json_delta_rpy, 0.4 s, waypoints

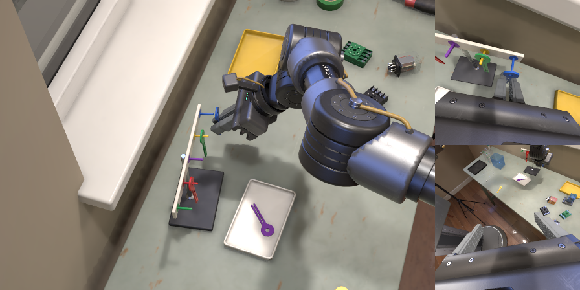R 463 0 377, -12 72 -68, 99 16 -1, 110. L 686 524 119, 40 55 -73, 81 -59 0, 8. Camera -34 809 1191, 52 -20 -83, -43 -90 -6

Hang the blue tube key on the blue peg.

{"right": {"position": {"x": 0.1, "y": 0.1, "z": -0.1}}, "left": {"position": {"x": 6.9, "y": 9.8, "z": -1.4}, "rotation": {"roll": 0.0, "pitch": -0.1, "yaw": 0.0}, "grip": 0.00}}
